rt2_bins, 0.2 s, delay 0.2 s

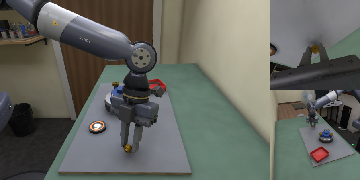R 572 -296 39, -21 -20 -96, 66 -75 1, 24. Camera 496 -612 365, 25 85 -46, 95 -30 -3

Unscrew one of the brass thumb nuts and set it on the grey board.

0 126 127 129 154 99 128 208
